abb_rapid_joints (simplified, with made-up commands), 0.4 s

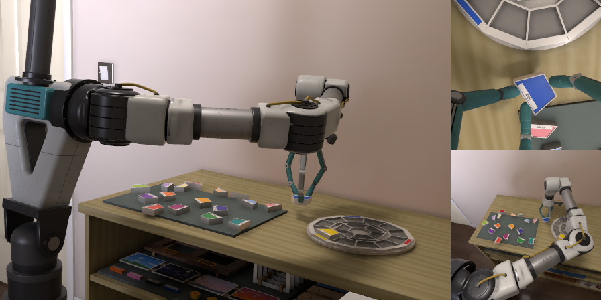R joints 93 55 -78 75 -95 99 57, 625 -353 70, -1 0 -100, -80 61 1, 34, tips 0 -15 200, 36 20 200, -13 7 200. Torso joints 257. Base. Camera -776 -1072 494, 80 56 -19, 58 -81 4
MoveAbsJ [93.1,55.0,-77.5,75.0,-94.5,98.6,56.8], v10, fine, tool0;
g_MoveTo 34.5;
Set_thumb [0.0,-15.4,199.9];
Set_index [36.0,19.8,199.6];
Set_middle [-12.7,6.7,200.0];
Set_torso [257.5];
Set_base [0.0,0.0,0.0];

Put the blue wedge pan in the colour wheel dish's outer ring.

MoveAbsJ [94.5,51.6,-77.8,50.5,-98.3,96.7,27.8], v300, fine, tool0;
g_MoveTo 19.5;
Set_thumb [0.0,-13.5,199.4];
Set_index [27.5,14.4,198.5];
Set_middle [-9.4,7.3,199.3];
Set_base [0.0,0.1,0.0];
